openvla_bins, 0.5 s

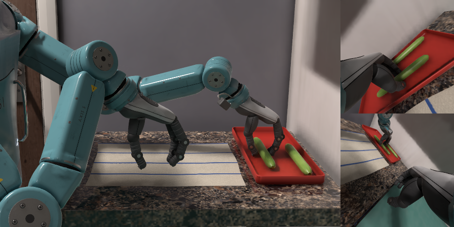R -25 85 977, 6 96 29, 96 -13 26, 41, tips 15 19 124, 21 75 125, 4 74 125. L 228 90 1281, 6 96 28, -100 8 -5, 25, tips 15 -26 124, 21 -65 126, 4 -66 125. Base. Camera 518, 1 -96 -27

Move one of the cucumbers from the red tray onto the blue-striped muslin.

128 128 128 128 128 128 109 128 128 128 128 128 128 128 128 128 128 128 128 128 128 128 10 128 124 127 128 132 128 128 130 128 128 128 128
